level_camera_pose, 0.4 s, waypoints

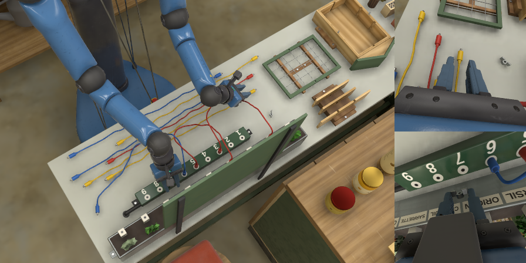R -4 1538 416, 18 92 -33, 90 -2 44, 30. L 268 1563 797, 64 64 42, 55 0 -83, 26. Base. Camera 1620, 5 93 37, 100 -6 0
R499884354518592467590498544030 L567891449564564542555500417026 B500500500

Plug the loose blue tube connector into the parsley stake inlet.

R485882359503597477600498504029
